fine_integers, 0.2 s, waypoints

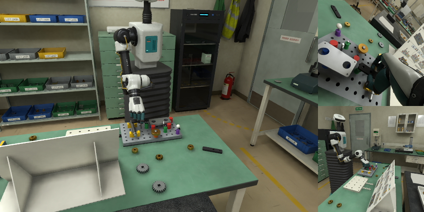R 481 -242 66, 0 0 -100, 98 -18 0, 9, tips 18 30 107, 19 62 109, 6 45 62, -10 43 56, -22 42 51. Base. Camera 1346 -558 624, -80 40 -45, 43 90 3
48082,-24157,6593,-24059,-20159,9,900,1799,2980,10688,1857,6215,10861,608,4544,6232,-997,4293,5594,-2187,4170,5054,0,0,0

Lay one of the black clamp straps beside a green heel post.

48088,-24123,6131,-24066,-20158,-6,0,1839,3725,10336,1986,5297,10368,610,4506,6270,-1008,4315,5582,-2132,4124,5085,0,-7,-4
